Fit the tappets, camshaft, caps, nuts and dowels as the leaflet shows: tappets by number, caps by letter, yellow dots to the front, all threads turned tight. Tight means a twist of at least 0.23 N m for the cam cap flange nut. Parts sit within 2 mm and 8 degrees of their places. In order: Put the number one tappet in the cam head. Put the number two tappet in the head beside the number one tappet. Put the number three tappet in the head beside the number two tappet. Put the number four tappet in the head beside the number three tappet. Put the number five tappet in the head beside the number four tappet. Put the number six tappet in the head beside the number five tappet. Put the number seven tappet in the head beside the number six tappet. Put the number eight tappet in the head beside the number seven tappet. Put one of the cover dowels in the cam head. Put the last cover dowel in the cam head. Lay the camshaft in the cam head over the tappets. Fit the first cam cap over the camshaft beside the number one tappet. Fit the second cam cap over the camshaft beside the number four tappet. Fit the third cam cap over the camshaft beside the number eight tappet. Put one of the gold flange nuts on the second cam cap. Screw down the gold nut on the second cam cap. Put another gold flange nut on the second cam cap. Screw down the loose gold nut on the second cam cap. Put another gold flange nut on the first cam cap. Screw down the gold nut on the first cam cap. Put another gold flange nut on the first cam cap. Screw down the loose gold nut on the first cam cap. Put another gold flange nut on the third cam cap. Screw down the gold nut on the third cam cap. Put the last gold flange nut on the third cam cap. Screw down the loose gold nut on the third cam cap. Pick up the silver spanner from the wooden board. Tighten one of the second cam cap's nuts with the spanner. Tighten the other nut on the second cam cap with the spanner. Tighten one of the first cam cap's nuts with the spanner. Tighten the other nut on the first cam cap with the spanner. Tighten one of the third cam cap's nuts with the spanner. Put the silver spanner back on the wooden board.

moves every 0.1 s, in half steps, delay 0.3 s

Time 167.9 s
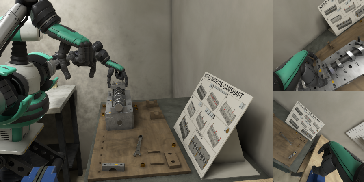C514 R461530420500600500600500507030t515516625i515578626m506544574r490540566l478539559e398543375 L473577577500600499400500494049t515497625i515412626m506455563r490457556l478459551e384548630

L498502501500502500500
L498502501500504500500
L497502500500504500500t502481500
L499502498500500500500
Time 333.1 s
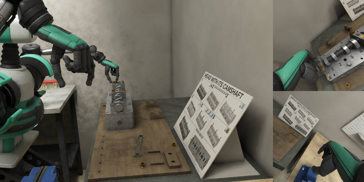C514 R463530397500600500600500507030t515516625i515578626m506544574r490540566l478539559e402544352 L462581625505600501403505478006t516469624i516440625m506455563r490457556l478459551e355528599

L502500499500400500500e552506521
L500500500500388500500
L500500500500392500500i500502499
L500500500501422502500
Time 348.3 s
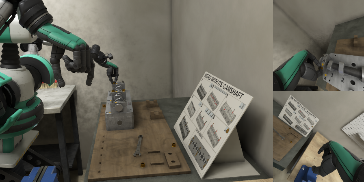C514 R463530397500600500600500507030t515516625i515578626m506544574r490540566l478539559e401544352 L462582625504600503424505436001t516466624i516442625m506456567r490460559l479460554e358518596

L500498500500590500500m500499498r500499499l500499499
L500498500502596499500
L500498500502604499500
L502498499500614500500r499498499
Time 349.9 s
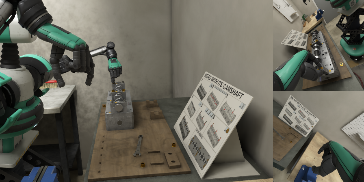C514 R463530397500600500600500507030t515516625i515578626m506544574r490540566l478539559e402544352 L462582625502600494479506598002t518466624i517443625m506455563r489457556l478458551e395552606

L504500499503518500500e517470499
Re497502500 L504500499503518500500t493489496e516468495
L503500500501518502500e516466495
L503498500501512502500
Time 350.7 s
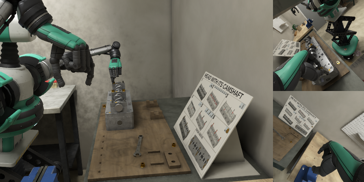C514 R463530397500600500600500507030t515516625i515578626m506544574r490540566l478539559e401544352 L462582625500600494501506600002t518467624i517444624m506455563r489457556l478458551e401545605

L498506501501462502500t502500500i500499500
L497506502501418502500t502507502i499495501
L494504505498388501500t501507502i499494502
L492506503498378501500t501508502i499494502
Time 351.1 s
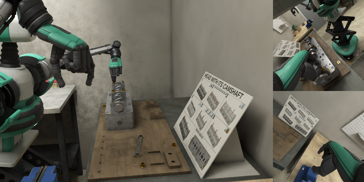C514 R463530397500600500600500507030t515516625i515578626m506544574r490540566l478539559e401543352 L463581625501600495500505600000t511460622i517449623m506455563r489457556l478458551e399544605

L494506505498376501500t502508502e374554491
L496506501500376500500e389554485
L498504501500378500500
L497500500502378499500
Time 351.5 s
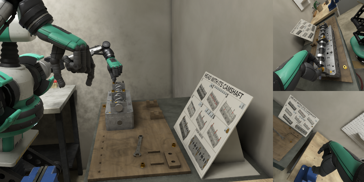C514 R463530397500600500600500507030t515516625i515578626m506544574r490540566l478539559e401543352 L463581625503600497431505573003t511467623i516442624m506455563r489457556l478458551e374552607

L497498500502380499500e445508482
L497498500500382497500t500499500i500501499
L498500501502382499500
L500498500503384500500e528480514
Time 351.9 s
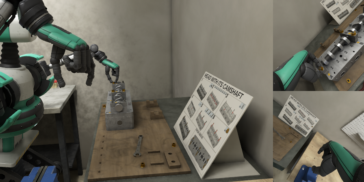C514 R463530397500600500600500507030t515516625i515578626m506544574r490540566l478539559e401544352 L462582625504600500401504487006t513469624i516440625m506455563r489457556l478458551e358558604

L501498502503414500500
L500498503502456499500i501503499
hold
hold
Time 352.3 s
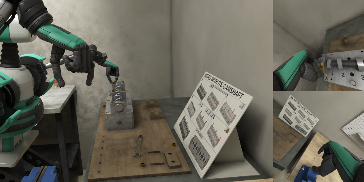C514 R463530397500600500600500507030t515516625i515578626m506544574r490540566l478539559e401544352 L463582625504600503432505427006t513468624i516440624m506455563r489457556l478458551e361555605

Li500502500
hold
Lt502497500i498495501m500501511r501503510l501503509
Lt502496501
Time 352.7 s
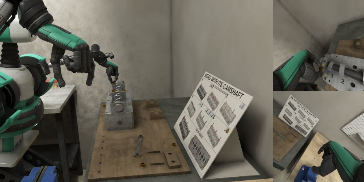C514 R463530397500600500600500507030t515516625i515578626m506544574r490540566l478539559e401544352 L462582625504600504440505420005t513468624i517441624m506455563r489457556l478458551e362554605

L499502498t502500500i499498500
L500504500t502496499i501506499m500500502l500500501
L500504500500512500500t502491497i502511498m500500497r500500497l500500497
L500502500500548500500t502489496i502512496l501500497
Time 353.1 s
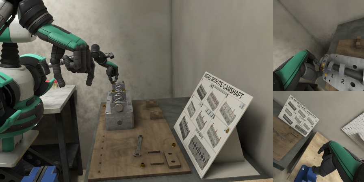C514 R463530397500600500600500507030t515516625i515578626m506544574r490540566l478539559e401544352 L462582625504600504440505420005t514467625i515437625m507456573r490460565l479461560e362554605

L500500500500584500500t501489496m500500497e466516489
L498500501500602500500t501489497m500500497r500500497l501499497
L500498503499606498500i501510497m500500497e495514496
L501498502500606497500m500500497r500500497
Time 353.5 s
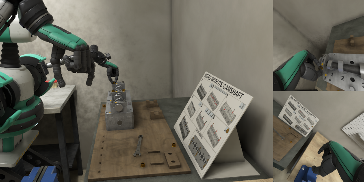C514 R463530397500600500600500507030t515516625i515578626m506544574r490540566l478539559e401544352 L462582625504600503419505442001t515465623i516441624m507456571r491460563l479461557e358556604

L501498502500606497500m500500497r499500497l500500498
L501500502499606498500
L501498502499594498500t496491497i502511496m500500497r500499498l500500498
L502498503499556498500
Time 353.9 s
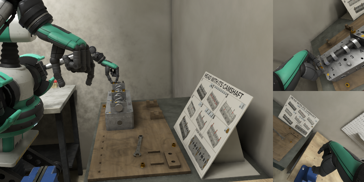C514 R463530397500600500600500507030t515516625i515578626m506544574r490540566l478539559e401544352 L462582625505600500402505520000t519464624i516441625m507456566r490460559l479460553e360557604

L502498503t494491497m500499498r500499499l500499499
hold
Lt492491497m500499499r499499499l500499499
Lt495495498i501506498r500499499
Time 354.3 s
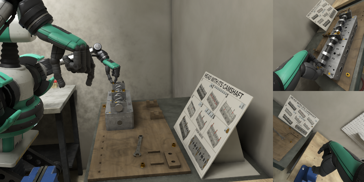C514 R463530397500600500600500507030t515516625i515578626m506544574r490540566l478539559e401544352 L462582625504600497414505551000t520463624i516443624m507456564r490459557l479460552e368554606

Lt499499500i500501500r501500500l500501500
L502498503t500501500i500499500m500501501r500501501l500501501
L502496503t500501500i500499500
L501492502t499502500i500498500
L500484500500498500500t499502500i500498500
L497476500500490500500e500508497
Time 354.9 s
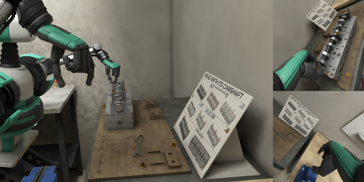C514 R463530397500600500600500507030t515516625i515578626m506544574r490540566l478539559e401544352 L462582625504600497414505551001t521465624i516441624m507455564r490459557l478460552e369554607

L494470495497476502500t498503500m500500502r500500502l501500502
L489472493494460502500t496503500i499498500m500502504r500500504
L485480491492444503500t496503500i499497501m499501507l501501505
L483486491491432502500t497502500r500499504
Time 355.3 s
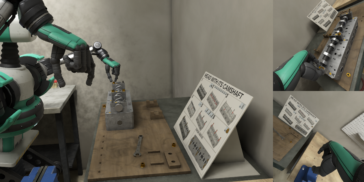C514 R464530397500600500600500507030t515516625i515578626m506544574r490540566l478539559e401543352 L462578625505600497412505547005t520467624i516439624m507456564r490459557l478460552e368555606

L481492489490426500500m500500503r500499503l500500504
L480496488490424500500m500500502r500500502l500500502e452518481
L480502488489424499500m500500502r500500502l500500502
L480508488489424496500i500499500m500500502
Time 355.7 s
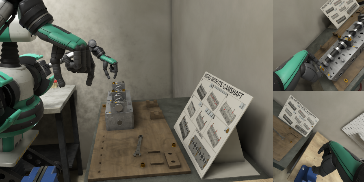C514 R463530397500600500600500507030t515516625i515578626m506544574r490540566l478539559e401544352 L459574623506600493400506501009t516470624i515436626m506457571r490459563l479461558e358558604

L480514488489424496500m500499502r500501501
L480520488491424495500r500501501e469502486
Re506502501 L480526488491422495500e477504487
L479530486492422493500e485502494
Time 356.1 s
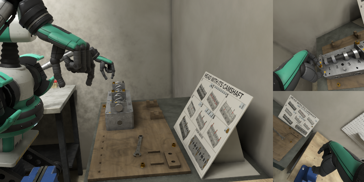C514 R463530397500600500600500507030t515516625i515578626m506544574r490540566l478539559e401544352 L455575621511599490410506456009t516471624i515435626m506457573r490459565l479461560e349560600

L482530486494422492500e494496499
L479534486495424491500e506494505
L481538485497424492500
L482540484497428492500
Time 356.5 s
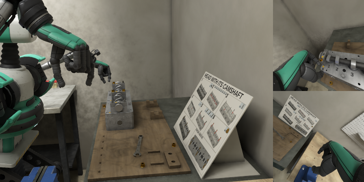C514 R463530397500600500600500507030t515516625i515578626m506544574r490540566l478539559e401544352 L451581618522597494452506412010t516471624i515435626m506457574r490460566l479461560e346560598

L485552484497434492500
L489560489499446493500
L492568493500462497500
L494566495499478498500e519498508
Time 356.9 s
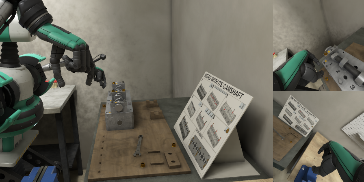C514 R463530397500600500600500507030t515516625i515578626m506544574r490540566l478539559e401544352 L448588615528596503495505400010t516471624i515435626m506457574r490460566l479461560e350558600

L496554498500490500500e511502504
L499536498500496500500
L500518500
L500506500
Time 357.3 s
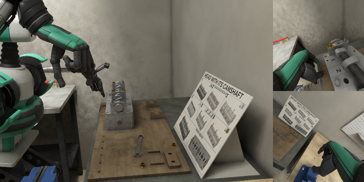C514 R463530397500600500600500507030t515516625i515578626m506544574r490540566l478539559e401544352 L446601614530595510519504402010t516471624i515435626m506457574r490460566l479461560e353557602

hold
hold
hold
L500514500500488500500
L499528498500478500500
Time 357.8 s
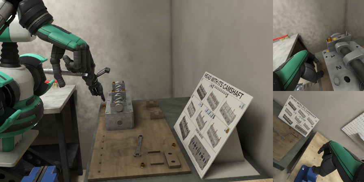C514 R463530397500600500600500507030t515516625i515578626m506544574r490540566l478539559e401544352 L446605614529595510520505402010t516471624i515435626m506457574r490460566l479461560e354556602

L502538499500478500500
L500538500500482500500
L500532500500490500500
L499522498
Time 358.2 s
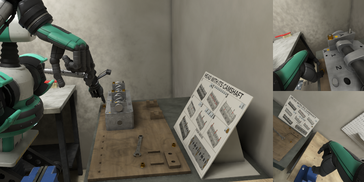C514 R463530397500600500600500507030t515516625i515578626m506544574r490540566l478539559e401544352 L446611614528595514532504405010t516471624i515435626m506457574r490460566l479461560e359556604

L499514498
L500508500
L500506500
hold
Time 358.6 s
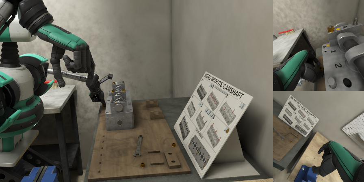C514 R463530397500600500600500507030t515516625i515578626m506544574r490540566l478539559e401544352 L446615614528595515535505406010t516471624i515435626m506457574r490460566l479461560e361555605

L500506500t499501501i500501500
hold
hold
Lt499503501
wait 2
L500504503t499496500i500506500
L500500503t499495500
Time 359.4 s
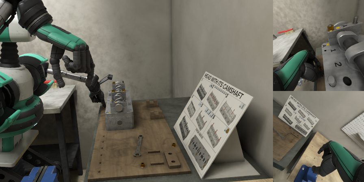C514 R463530397500600500600500507030t515516625i515578626m506544574r490540566l478539559e401544352 L446615614528595515535504406008t516470625i515436626m506457574r490460566l479461560e361555605

Lt499494500i500506500
Lt500493500i501506500
Lt500497499i500503499
L500502500t501492497i501507497m500500499r500500499l500500499
Lt501487495i502511495m500500497r500500497l501500497
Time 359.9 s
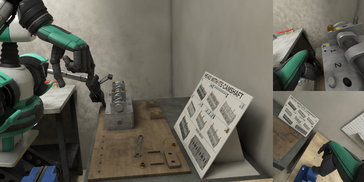C514 R463530397500600500600500507030t515516625i515578626m506544574r490540566l478539559e401544352 L446615614528595515535504406003t515467625i516441626m506457574r490460566l479461560e361555605

L500498500t501485495i502513496
L498486501t501488496i502510497m500500497r500500497l501499497
L500470500t500493498i501507498m500500497r500500497l501500497
L500446500t501494499i501506498m500500497l500500498
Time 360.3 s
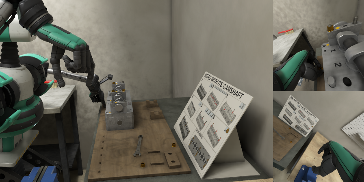C514 R463530397500600500600500507030t515516625i515578626m506544574r490540566l478539559e401544352 L446615614527595515535504406001t515465624i516442625m506456572r490460563l479461557e361555605

L500428500m500500497r500499497l500500498e493508498
L503410500t501493498m500500497e499510498
L510400503t501492498i501507498l500499499
L523396510500502500500t500490497i501508497m500499498r499499499l500499499
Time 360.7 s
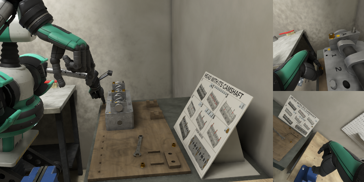C514 R463530397500600500600500507030t515516625i515578626m506544574r490540566l478539559e401544352 L446605614528595515535505406002t515466625i516442626m507456568r490460560l479461554e360555604

L539404518501504502500t501489497i502510497m500499498r499499498l500499498
L558416526501506502500t501491497i502508497m500499497
L573432532501506502500t501492498i501507498m500500498r500499499l500499499
L584454536500508500500t501494498i500506498m500501500
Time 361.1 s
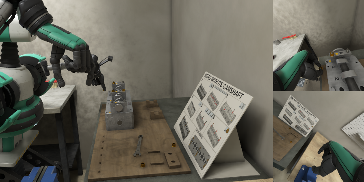C514 R463530397500600500600500507030t515516625i515578626m506544574r490540566l478539559e401544352 L450585616528595515534505406002t515466625i516442626m507455565r490458558l478459553e365555606

L588474535500510497500t501493498i501507498r500500501l500500501
L576494530500508497500t501491497i501509497
L558506523502506499500t501490497i502510497m500499499r500499499l500500499
L535512516t501489496i502511496
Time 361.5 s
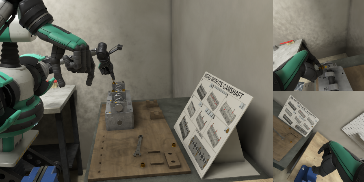C514 R463530397500600500600500507030t515516625i515578626m506544574r490540566l478539559e401544352 L467575623528595513528505404002t515466625i516442626m507456564r490458557l478458552e379550608

L516512508502502499500t501488496i502513495
L504508502t501489497i501511496
Lt501493498i501507498
Lt501494498i501505498m500501501r500500501l501500501
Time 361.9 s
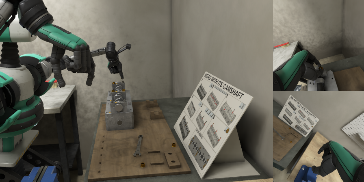C514 R464530397500600500600500507030t515516625i515578626m506544574r490540566l478539559e401544352 L475576626528595512526505403002t515465624i517442625m507455563r490457556l478458551e385548608

Lr500501501
Lm500501502r500501502
Ll500501501
hold
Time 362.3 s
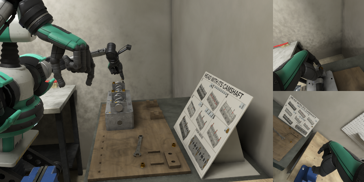C514 R463530397500600500600500507030t515516625i515578626m506544574r490540566l478539559e401544352 L475577626529595512525505403002t516466624i516442625m507456564r490457557l478459552e385548608

hold
L501502502
L501506502
hold
L500504500
L500504500500496500500
